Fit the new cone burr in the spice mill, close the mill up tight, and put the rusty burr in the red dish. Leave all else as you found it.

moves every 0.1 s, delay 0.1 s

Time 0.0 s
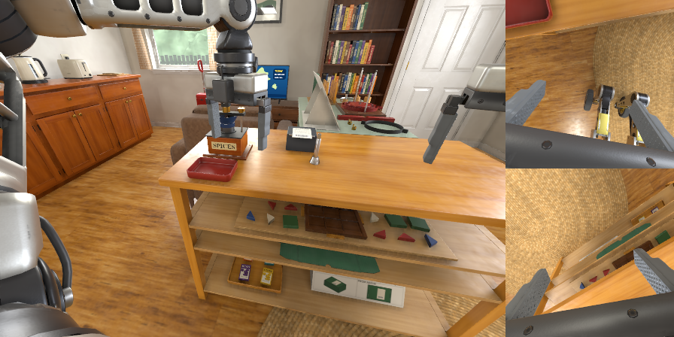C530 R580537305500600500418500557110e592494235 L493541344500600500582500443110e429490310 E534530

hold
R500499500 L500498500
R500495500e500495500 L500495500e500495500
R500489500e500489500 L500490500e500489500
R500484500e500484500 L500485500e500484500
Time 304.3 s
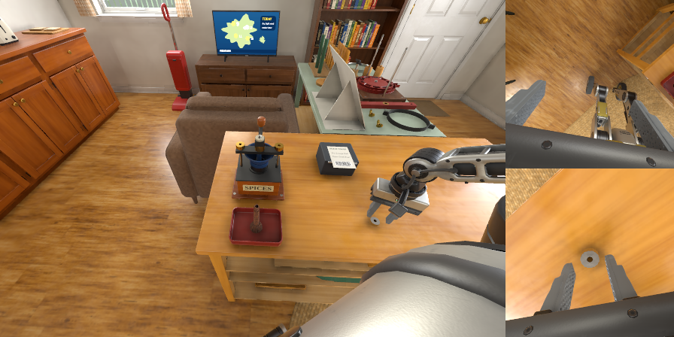C545 R594632321500600500411500545040e620528274 L393534282500600500590500543110e391483210 E473546

R499512501
R500511500
R500509500
R500505500
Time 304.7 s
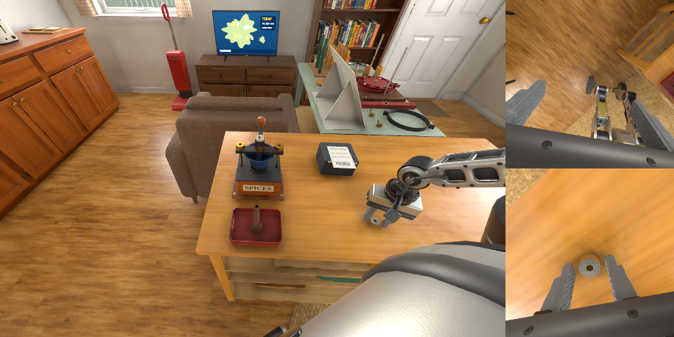C545 R593637321500600500411500545040e619529278 L393534282500600500590500543110e391483210 E473546

hold
hold
R500500500500500500481
hold
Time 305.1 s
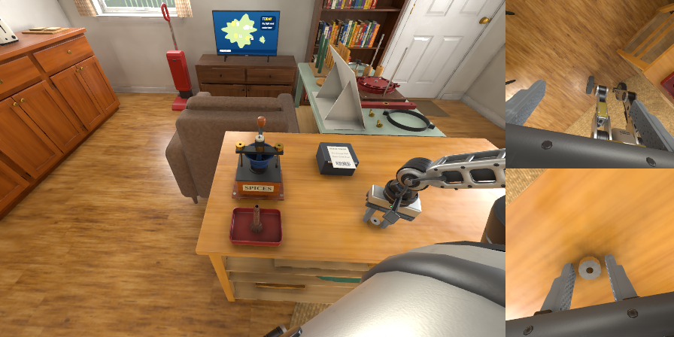C545 R593637321500600500411500545035e618530278 L393534282500600500590500543110e391483210 E473546

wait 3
R500500500500500500494
hold
hold
R500485500500499500500
R500468500500496500500e507493477
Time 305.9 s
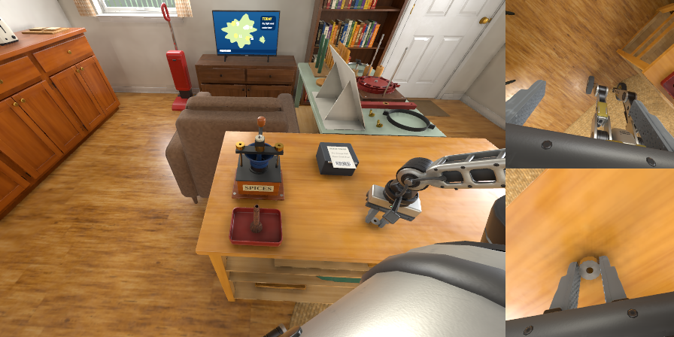C546 R593635321500600500410500544026e619529276 L393534282500600500590500543110e391483210 E473546

R500451500500492500500
R499441500500489500500
R499435500500487500500
R496434502500486500500e503495474
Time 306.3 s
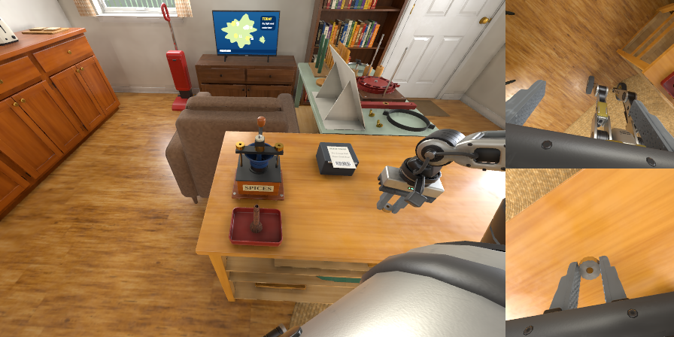C545 R593610321500600501405500531026e621524262 L393534282500600500590500543110e391483210 E473546

R490435505500485500500
R482437508499483500500
R469445513499482500500
R458454519500482500500
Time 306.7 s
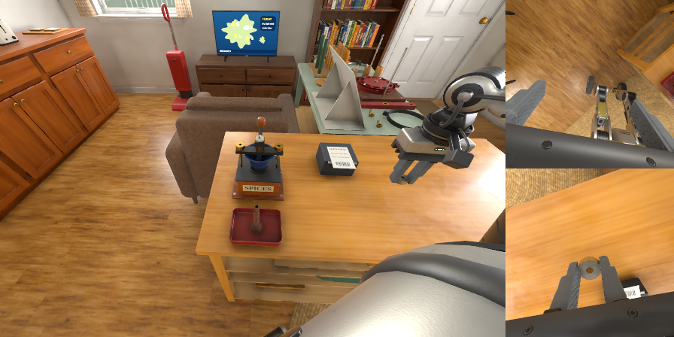C545 R586584324500600500400500507026e622524262 L393535282500600500590500543110e391483210 E473546

R449467523500482500500
R443478526499483500500
R439489528499485500500
R438496528500486501500
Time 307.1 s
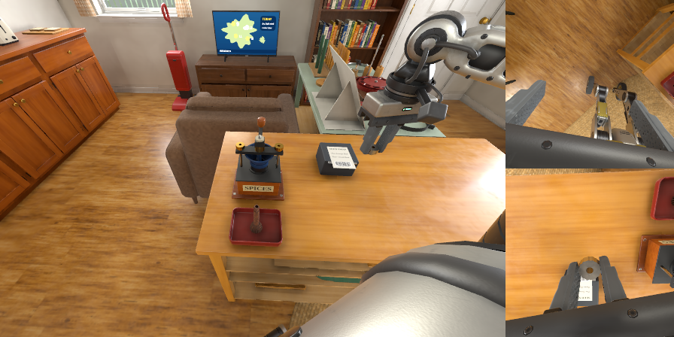C545 R562573335501600500402501482026e614530288 L393535282500600500590500543110e391483210 E473546

R438499527500486501500
R438500527501486500500e454511554
R438500528501487500500
R438500528501487501500
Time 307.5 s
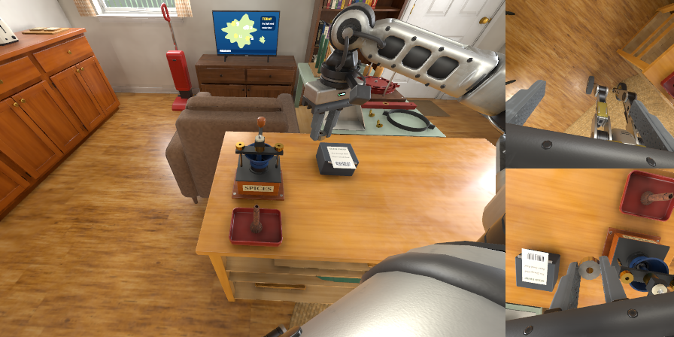C545 R536573348501600500408501462026e595535312 L393535282500600500590500543110e391483210 E473546

R439500527500487501500
R441501526501487500500
R451507522501488500500
R464514516501489501500
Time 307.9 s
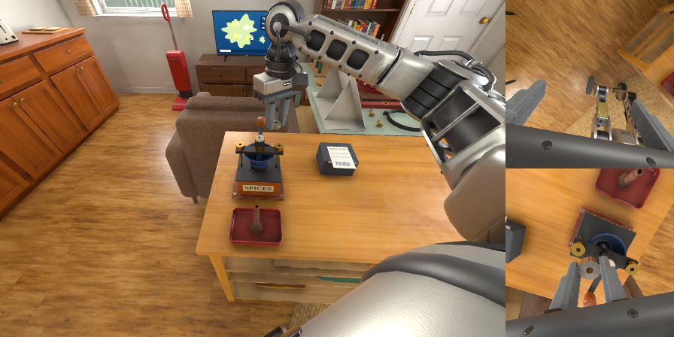C545 R511574359501600500417501445026e572537325 L393535282500600500590500543110e392483210 E473546

R481517509501492501500
R494517504500496500500
R500511501
hold
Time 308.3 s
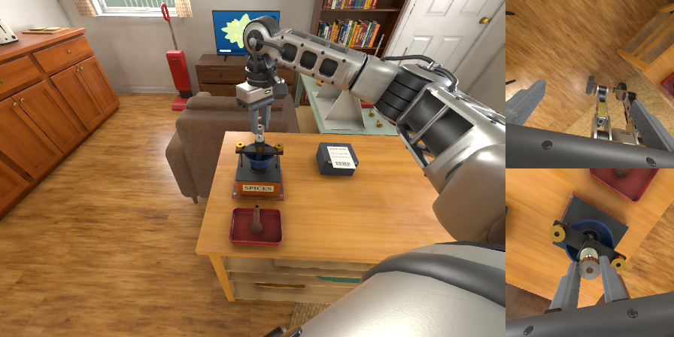C545 R506580361500600500421500439026e567539326 L393535282500600500590500543110e391483210 E473546

hold
hold
hold
R500502500
R500503500
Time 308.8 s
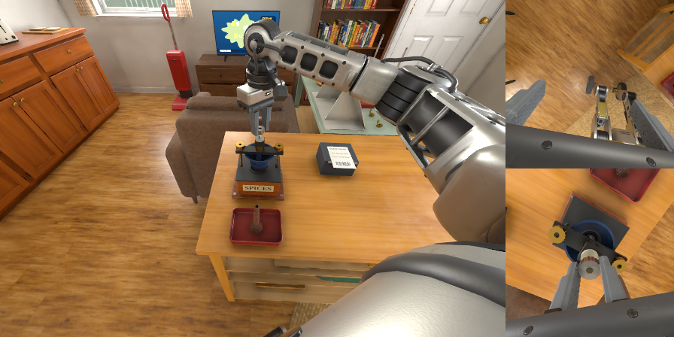C545 R506581361500600500421500439026e567539326 L393535282500600500590500543110e391483210 E473546

R500504500
R500504500
R500504500
R500504500
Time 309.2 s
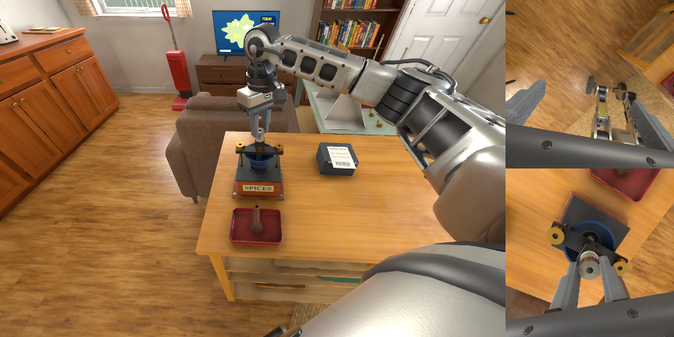C545 R506583361500600500421500439026e567540326 L393535282500600500590500543110e391483210 E473546

hold
R500501500
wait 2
R500501500500524500500
R500501500500549500500
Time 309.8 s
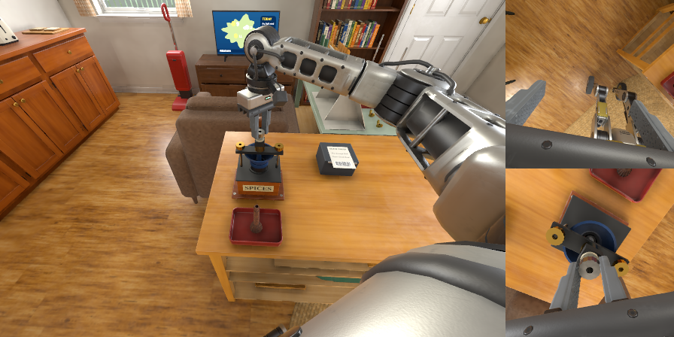C545 R506583362500600500418500442026e568540326 L393535282500600500590500543110e391483210 E473546

R500500500500559500500
R500500500500560500500
R500500500501560500500
R500500500501560500500
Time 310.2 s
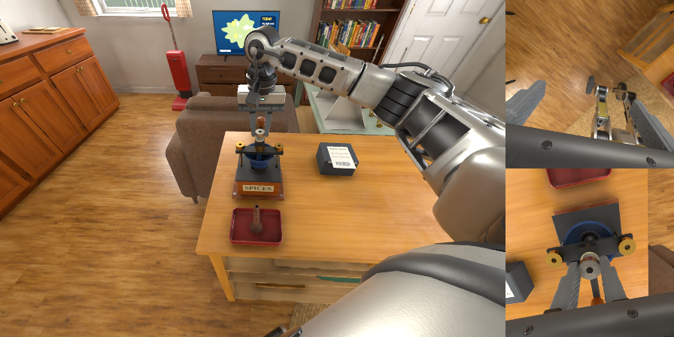C545 R506583362500600500403500525026e567542326 L393535282500600500590500543110e391483210 E473546

R500500500500560500500
R500500500500560500500
R500500500500560500500
R500500500500560500500
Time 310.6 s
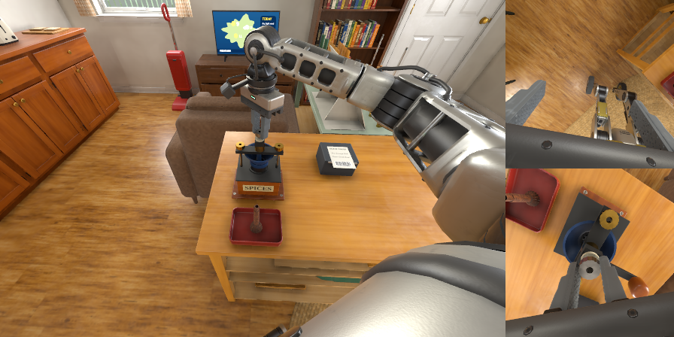C545 R506583362500600500459500591026e567543325 L393535282500600500590500543110e391483210 E473546

R500500500500560500500
R500500500501560500500
R500500500501560500500
R500500500500560500500
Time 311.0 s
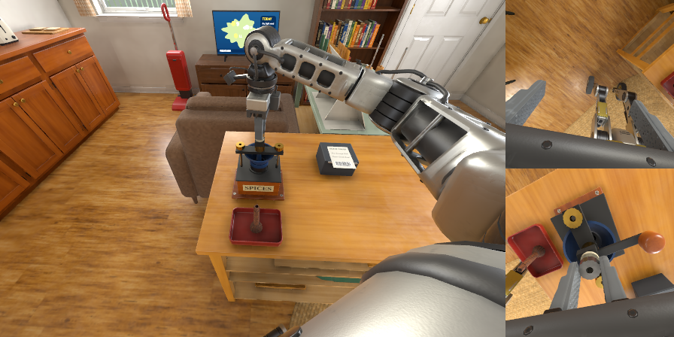C545 R506583361500600500546500589026e567544325 L393535282500600500590500543110e391483210 E473546

R500500500500560500500
R500500500501560500500
R500500501500560500500e500499500
R500500501500560500500e502492501
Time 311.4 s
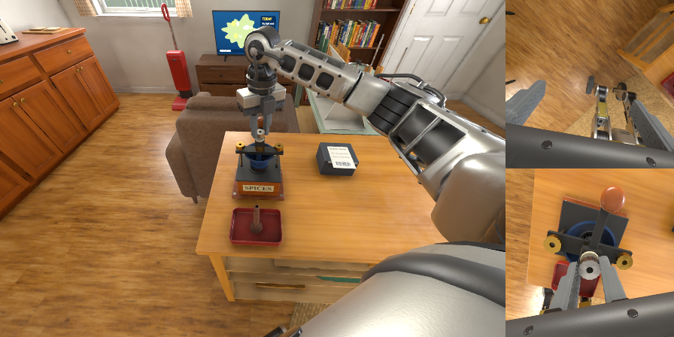C545 R506583361500600500598500520026e566545325 L393535282500600500590500543110e391483210 E473546

R500500501501560500500
R500500501501560500500
R500500500500560500500
R500500500500560500500
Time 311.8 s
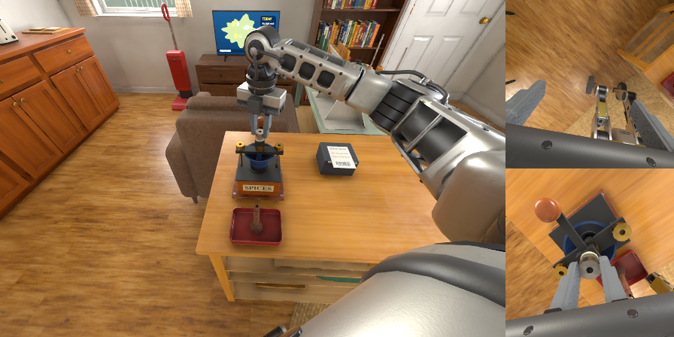C545 R506583361500600500577500436026e566545325 L393534282500600500590500543110e391483210 E473546

R500500500500560500500
R500500500500556500510
R500500500500536500508
hold
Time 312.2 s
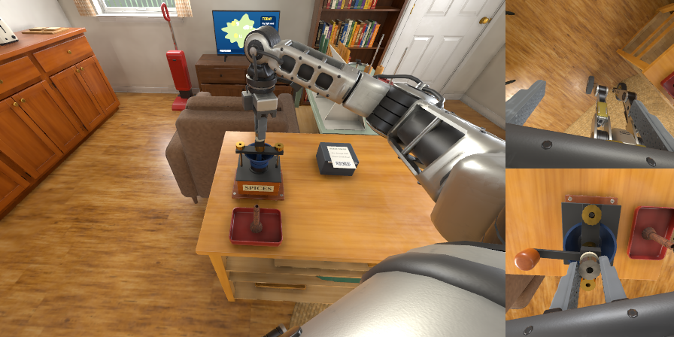C545 R506583361500600500505500400035e566546325 L393534282500600500590500543110e391483210 E473546

hold
R500500500500496500500
R500500500500475500500
R500500500500453500500
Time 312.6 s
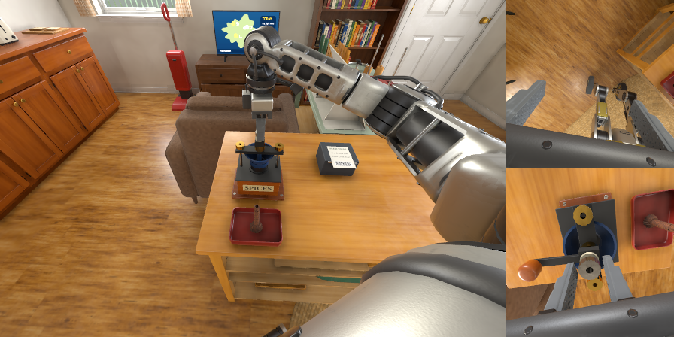C545 R506583361500600500506500400034e566546325 L393534282500600500590500543110e391483210 E473546

R500500500500442500500
R500500500500440500500
R500500500500440500500
R500499500500440500500
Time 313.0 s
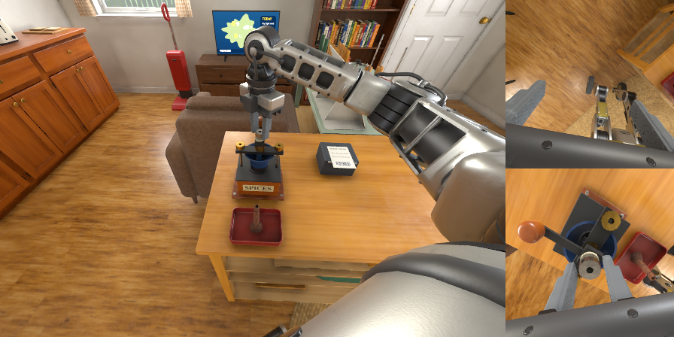C545 R506583361500600500579500439034e567544325 L393534282500600500590500543110e391483210 E473546

R500499500500440500500
R500500500500440500500
R500500500500440500500
R500500500500440500500
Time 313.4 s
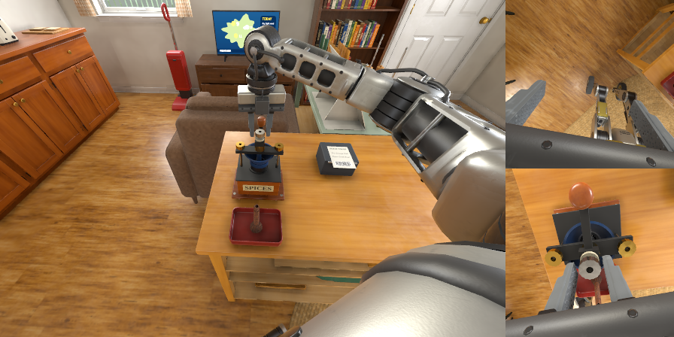C545 R506583361500600500597500524034e567543325 L393534282500600500590500543110e391483210 E473546

R500500500500440500500
R500500500500440500500
R500500500500440500500
R500500500500440500500
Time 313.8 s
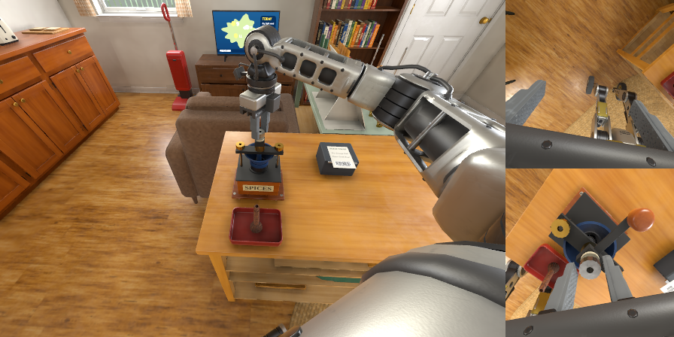C545 R506583361500600500542500591034e568542325 L393534282500600500590500543110e391483210 E473546

R500500501500440500500
R500500500500440500500
R500500500500440500500
R500500500500440500500
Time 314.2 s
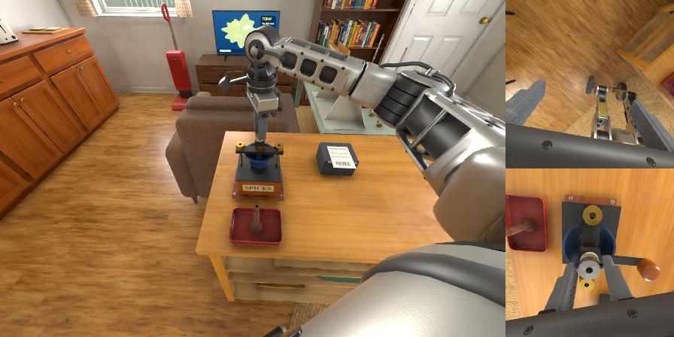C545 R506583361500600500455500589034e568540326 L393534282500600500590500543110e391483210 E473546

R500500500500440500500
R500500500500440499500
R500500500500440499500
R500500500500440500500
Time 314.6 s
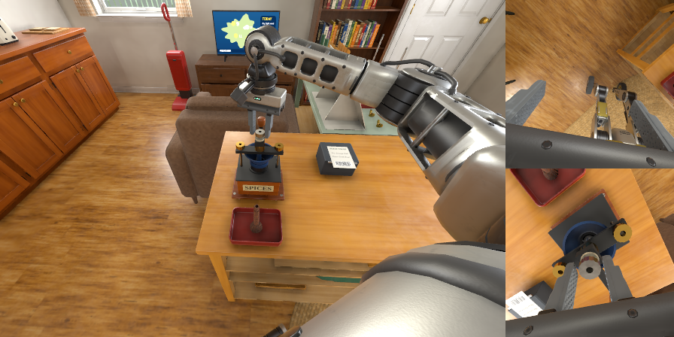C545 R506583362500600500402500521034e568539326 L393534282500600500590500543110e391483210 E473546

R500500500500440500500
R500500500500445500487
R500500500500465500500
R500500500500487500500
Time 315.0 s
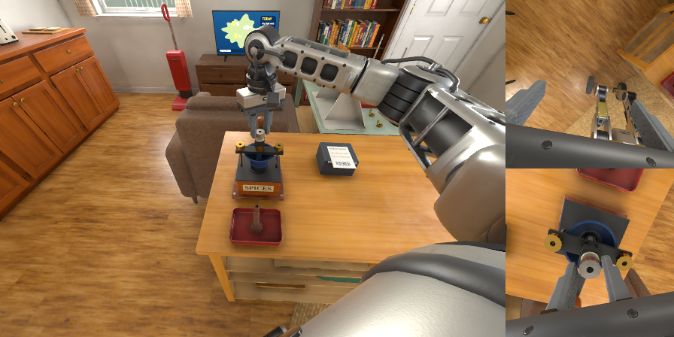C545 R506583362500600500418500442026e568539326 L393534282500600500590500543110e391483210 E473546

hold
R500500500500504500500
R500500500500525500500
R500500500500548500500
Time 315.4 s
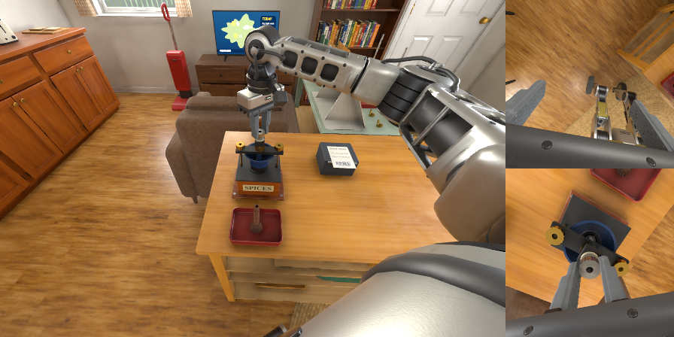C545 R506583362500600500417500444026e568539326 L393534282500600500590500543110e391483210 E473546

R500500500500558500500
R500500500500559500500
R500500500500560500500
R500500500500560500500
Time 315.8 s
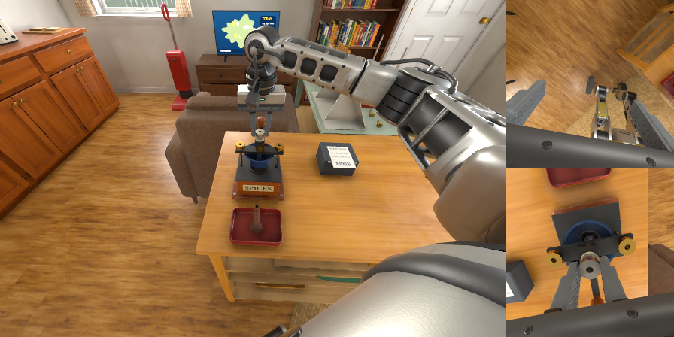C545 R506583362500600500403500525026e568540326 L393534282500600500590500543110e391483210 E473546

R500500500500560500500
R500500500500560501500
R500500500500560501500e501499500
R500500500500560500500
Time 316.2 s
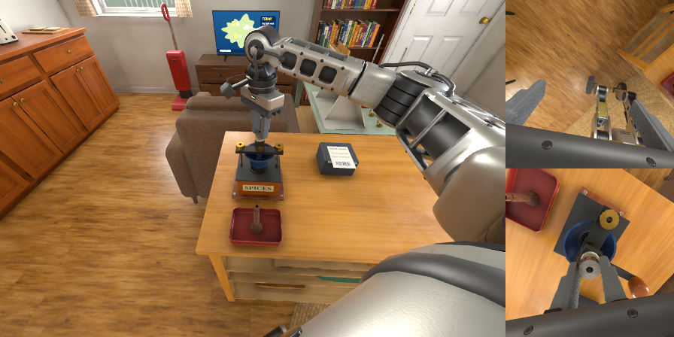C545 R506583362500600500459500591026e568541326 L393534282500600500590500543110e391483210 E473546

R499500500500560500500
R499500500500560500500
R499500500500560500500
R500500500500560500500
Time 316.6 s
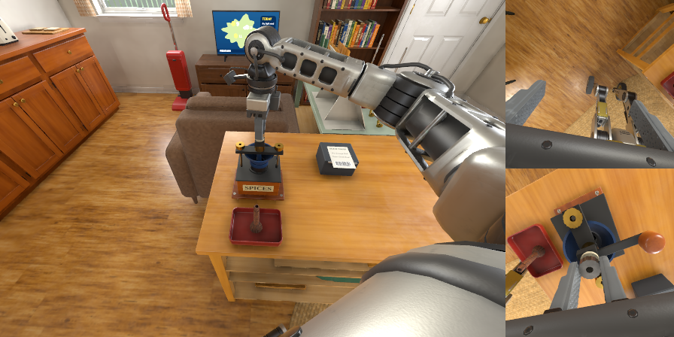C545 R506583361500600500546500589026e567542326 L393535282500600500590500543110e391483210 E473546

R500500501500560500500
R500501501500560500500
R500501501501561500500
R500501501501561500500
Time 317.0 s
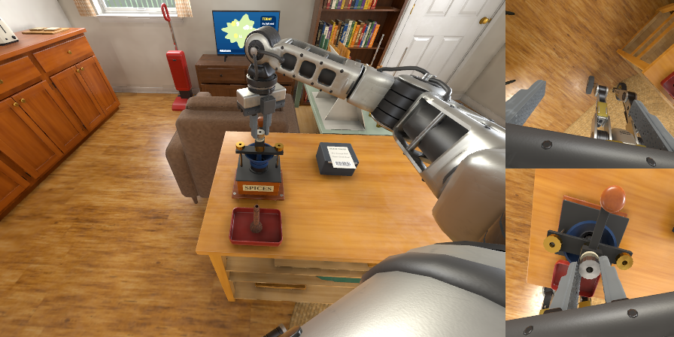C545 R506583362500600500598500520026e567543326 L393535282500600500590500543110e391483210 E473546

R500501501500560500500
R500501501500560500500
R500501501500560500500
R500501501500560500500
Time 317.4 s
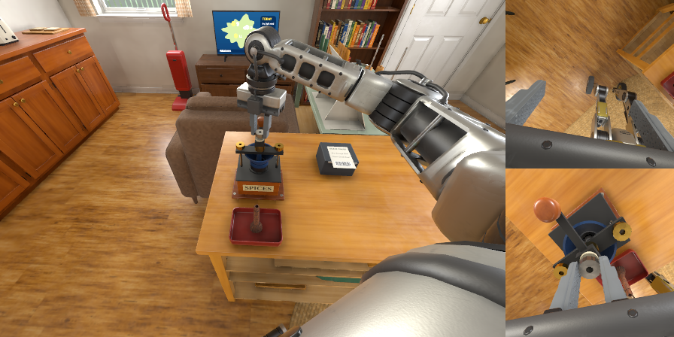C545 R506584362500600500577500436026e567545325 L393535282500600500590500543110e391483210 E473546

R500501501500560500500
R500501500500556500500
R500500500500535500500
R500500500500513500500
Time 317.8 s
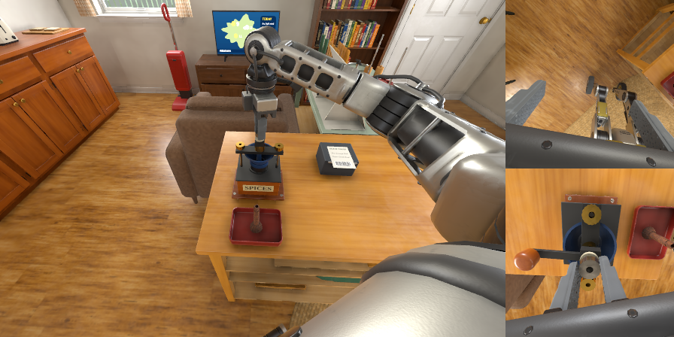C545 R506584361500600500505500400026e566546325 L393535282500600500590500543110e391483210 E473546

hold
hold
R500500500500500500510
R500500500500500500508
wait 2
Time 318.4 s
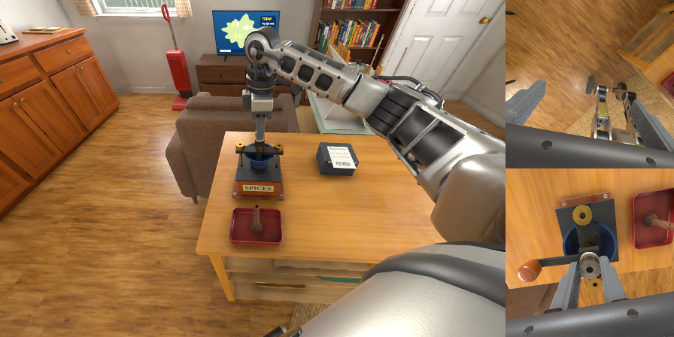C545 R506584361500600500499500400026e566546325 L393535282500600500590500543110e391483210 E473546

hold
hold
R500500500500496500500
R500500500500475500500
